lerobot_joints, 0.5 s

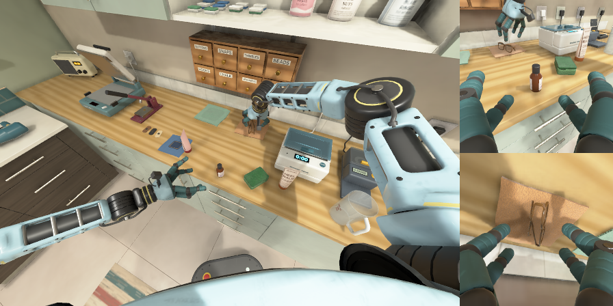R joints 99 25 -124 62 -90 50 143, 692 -229 87, 42 -7 -90, 17 98 0, 63, tips 19 -40 131, 19 39 131, -19 39 131, -19 -39 131. L joints 55 67 -99 116 -145 -21 -71, 431 65 93, 40 -90 -17, -91 -41 0, 112, tips 19 71 129, 19 -71 129, -19 -39 131, -19 39 131. Torso joints 700. Camera 140 -22 576, 61 -9 -79, -16 -99 -1
{"right_j1.pos": 99.1, "right_j2.pos": 24.6, "right_j3.pos": -123.9, "right_j4.pos": 62.5, "right_j5.pos": -89.9, "right_j6.pos": 50.1, "right_j7.pos": 142.8, "right_grip.pos": 56, "right_thumb_x.pos": 18.8, "right_thumb_y.pos": -39.9, "right_thumb_z.pos": 131.1, "right_index_x.pos": 18.6, "right_index_y.pos": 39.3, "right_index_z.pos": 131.0, "right_middle_x.pos": -18.6, "right_middle_y.pos": 39.2, "right_middle_z.pos": 130.8, "right_ring_x.pos": -18.6, "right_ring_y.pos": -39.3, "right_ring_z.pos": 131.3, "left_j1.pos": 55.3, "left_j2.pos": 67.3, "left_j3.pos": -98.5, "left_j4.pos": 115.8, "left_j5.pos": -144.8, "left_j6.pos": -20.7, "left_j7.pos": -71.2, "left_grip.pos": 100, "left_thumb_x.pos": 18.6, "left_thumb_y.pos": 71.2, "left_thumb_z.pos": 129.3, "left_index_x.pos": 18.6, "left_index_y.pos": -71.2, "left_index_z.pos": 129.1, "left_middle_x.pos": -18.6, "left_middle_y.pos": -39.0, "left_middle_z.pos": 130.9, "left_ring_x.pos": -18.6, "left_ring_y.pos": 39.0, "left_ring_z.pos": 131.2, "t1.pos": 700.1}

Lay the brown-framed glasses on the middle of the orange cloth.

{"right_j1.pos": 107.2, "right_j2.pos": 30.5, "right_j3.pos": -125.0, "right_j4.pos": 77.5, "right_j5.pos": -92.6, "right_j6.pos": 53.8, "right_j7.pos": 150.1, "right_grip.pos": 57, "right_thumb_x.pos": 18.8, "right_thumb_y.pos": -39.7, "right_thumb_z.pos": 131.1, "right_index_x.pos": 18.6, "right_index_y.pos": 40.0, "right_index_z.pos": 130.9, "right_middle_x.pos": -18.6, "right_middle_y.pos": 40.2, "right_middle_z.pos": 130.6, "right_ring_x.pos": -18.6, "right_ring_y.pos": -39.6, "right_ring_z.pos": 131.3, "left_j1.pos": 55.4, "left_j2.pos": 67.2, "left_j3.pos": -98.6, "left_j4.pos": 115.7, "left_j5.pos": -144.8, "left_j6.pos": -20.7, "left_j7.pos": -71.1, "left_grip.pos": 100, "left_thumb_x.pos": 18.6, "left_thumb_y.pos": 71.2, "left_thumb_z.pos": 129.3, "left_index_x.pos": 18.6, "left_index_y.pos": -71.1, "left_index_z.pos": 129.1, "left_middle_x.pos": -18.6, "left_middle_y.pos": -38.7, "left_middle_z.pos": 130.9, "left_ring_x.pos": -18.6, "left_ring_y.pos": 39.1, "left_ring_z.pos": 130.9, "t1.pos": 700.1}
